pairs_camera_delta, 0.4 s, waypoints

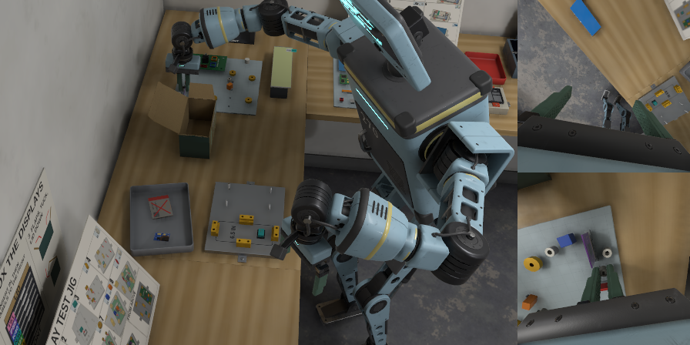R -259 -296 2261, -5 70 71, -100 -9 1, 13. L 90 205 1388, -5 70 71, -53 -62 58, 110. Base. Camera 1430, 5 -70 -71

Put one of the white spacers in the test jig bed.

R: position x=+1 y=-17 z=-18 grip=-12 | L: position x=+0 y=+0 z=+0 | base forward=+0 left=+0 turn_left=+0.0
